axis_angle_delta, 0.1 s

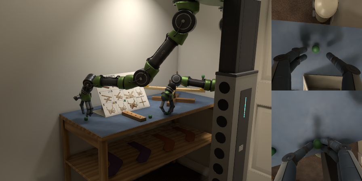R 361 29 821, 0 0 -100, -26 -97 0, 16, tips 0 -16 145, 12 18 146, -12 17 147. L 630 520 847, 0 0 -100, 100 -1 0, 51, tips 0 35 145, 12 -33 146, -12 -34 146. Base. Camera -791 1313 1351, 74 -64 -21, -65 -76 0

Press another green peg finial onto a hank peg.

right gripper: 0.1; thumb: 0.0 0.8 -0.2; index: 0.0 -0.5 -0.2; middle: 0.0 -0.6 -0.2
left position: -0.1 0.2 -1.6; gripper: 4.2; thumb: 0.0 -0.4 0.0; index: 0.0 0.4 0.0; middle: 0.0 0.5 0.0
base: 0.0 0.0 0.0
